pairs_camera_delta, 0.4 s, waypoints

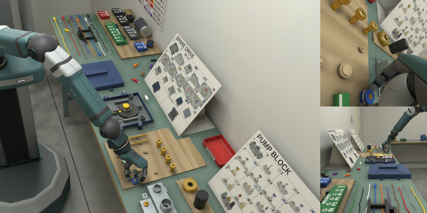R -95 279 1310, -15 89 43, 98 20 -8, 14, tips 15 26 124, 15 66 126, 6 44 74. Base. Camera 1109, 12 -73 -67

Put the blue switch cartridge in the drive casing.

position x=+0 y=+0 z=+0 rotation rx=-0.1 ry=+0.0 rz=+0.0 grip=-14 thumb thumb_x=+1 thumb_y=+6 thumb_z=-1 index index_x=+1 index_y=-9 index_z=-2 middle middle_x=+0 middle_y=+0 middle_z=-2 | base forward=+0 left=+0 turn_left=+0.0
